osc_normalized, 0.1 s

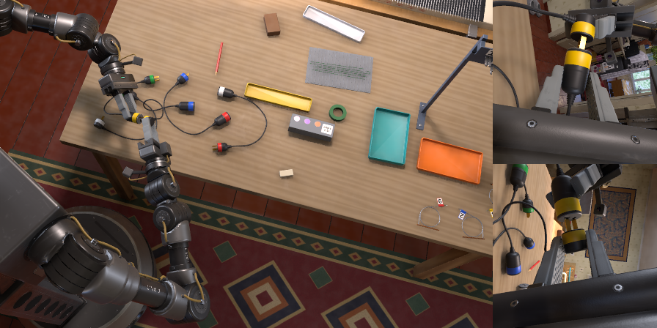R 464 -34 149, 57 82 -6, -23 22 95, 27. L 455 34 132, -40 -88 -26, -64 6 77, 29. Base. Camera 134 -609 1571, 28 19 -94, 66 -75 5

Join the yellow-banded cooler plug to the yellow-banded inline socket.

[-0.002, 0.012, -0.004, 0.000, 0.000, 0.000, 1.00, 0.000, -0.012, 0.008, 0.000, 0.000, 0.000, 1.00, 0.000, 0.000, 0.000]
